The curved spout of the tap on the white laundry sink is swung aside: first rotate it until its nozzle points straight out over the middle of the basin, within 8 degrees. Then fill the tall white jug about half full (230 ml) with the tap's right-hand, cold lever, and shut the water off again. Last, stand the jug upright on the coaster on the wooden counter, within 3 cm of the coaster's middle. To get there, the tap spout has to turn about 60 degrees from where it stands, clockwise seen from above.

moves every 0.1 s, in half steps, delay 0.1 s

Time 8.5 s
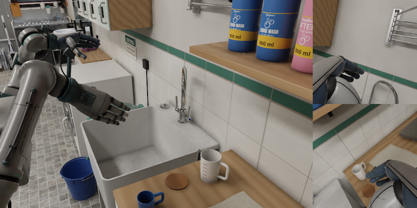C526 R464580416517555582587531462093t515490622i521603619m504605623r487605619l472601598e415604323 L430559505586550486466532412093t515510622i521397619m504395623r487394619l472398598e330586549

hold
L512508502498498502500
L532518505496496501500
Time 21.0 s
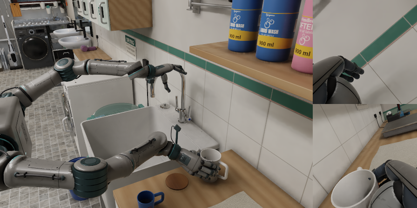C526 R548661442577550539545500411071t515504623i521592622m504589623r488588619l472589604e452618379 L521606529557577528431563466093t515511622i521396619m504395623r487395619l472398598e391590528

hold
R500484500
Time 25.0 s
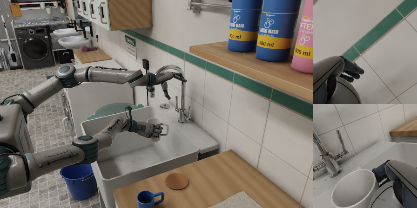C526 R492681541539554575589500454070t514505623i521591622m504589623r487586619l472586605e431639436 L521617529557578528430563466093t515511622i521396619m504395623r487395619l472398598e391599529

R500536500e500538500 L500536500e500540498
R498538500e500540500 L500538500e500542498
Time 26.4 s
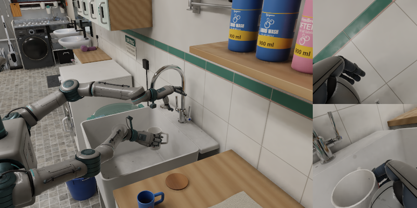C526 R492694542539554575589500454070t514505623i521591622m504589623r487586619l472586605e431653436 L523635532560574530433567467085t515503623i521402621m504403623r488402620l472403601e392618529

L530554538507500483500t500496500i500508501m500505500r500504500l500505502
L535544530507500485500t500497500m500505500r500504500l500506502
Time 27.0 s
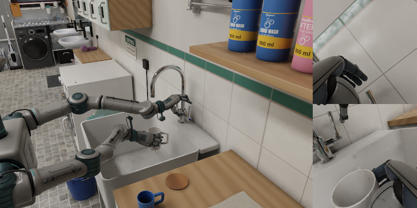C526 R492694542539554575589500454070t514505623i521591622m504589623r487586619l472586605e431653436 L535650544571561536445579473063t515492622i521415623m504415623r488414620l472410604e401633523

L517514507497500506500t500493500i500505501m500503500
L506518503494498509500t500499500i500500501m499500500
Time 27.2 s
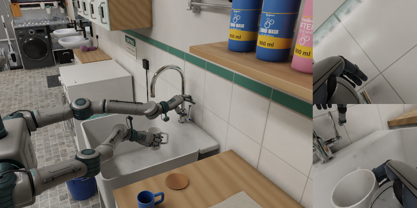C526 R492694542539554575589500454070t514505623i521591622m504589623r487586619l472586605e431653436 L540652545570562535445579473061t515491622i521415623m504415623r488414620l472411604e405636515

L498522500494500511500m500499500
L493522495494500511500
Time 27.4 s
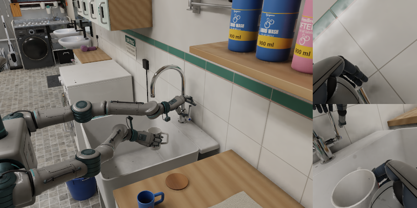C526 R492694542539554575589500454070t514505623i521591622m504589623r487586619l472586605e431653436 L540654546568565534442576471056t515487622i521418624m504417623r488414620l473413605e407637512

Rt502532494 L487518494496500510500
L481508491497500508500e479492539
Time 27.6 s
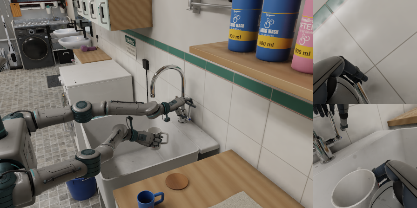C526 R492694542539554575589500454070t514505623i521591622m504589623r487586619l472586605e431653436 L539657545565568533439573469059t515489622i521415623m504415623r488414620l473413605e407637513

L473502489e476486549
L468502484497500506500m500507500e470480548
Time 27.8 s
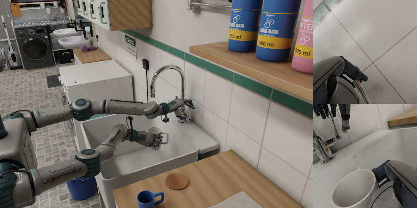C526 R492694542539554575589500454070t515505623i521591622m504589623r487586619l472586605e431653436 L538658544563570532437571469063t515490622i521415623m504409623r488414620l473413605e405636517

L463502482497500508500m500509500
L463504482496500510500m499510500
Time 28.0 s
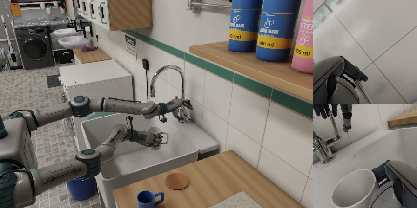C526 R492694542539554575589500454070t515505623i521591622m504589623r487586619l472586605e431653436 L535658543562572532436570468063t515490622i521415623m504408623r488414620l473413605e402634522

L466506484494500511500m500511499
L474508487494500509500m500511499
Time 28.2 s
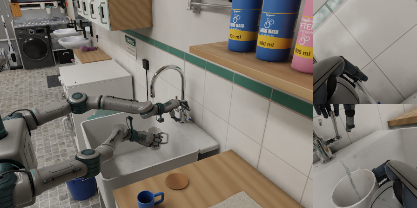C526 R492694542539554575589500454070t515505623i521591622m504589623r487586619l472586605e431653436 L531658541560574531433567467063t515490622i521415623m504410623r488414620l473413605e398631526

L481504491m500512499
L485492491500500498500
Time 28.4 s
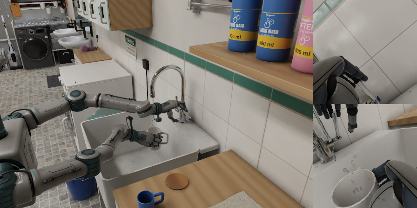C526 R492694542539554575589500454070t515505623i521591622m504589623r487586619l472586605e431653436 L528659540557577529431564466062t515490622i521415623m504410623r488414620l473413605e396629528

L483480491503500492500m500513498
L476478486504500490500m500513498
